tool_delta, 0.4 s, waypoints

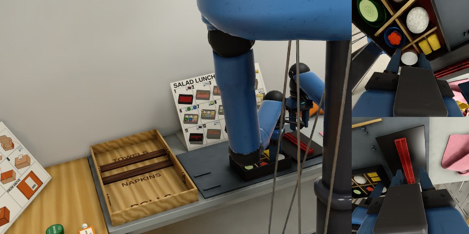R 391 811 1499, 0 100 0, 95 0 32, 44. L 271 856 1370, 0 100 0, 44 0 90, 49. Base. Camera 1762, -5 43 90, 99 12 0

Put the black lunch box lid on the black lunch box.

R485493508500500499500 L502498489500500500510 B500500500
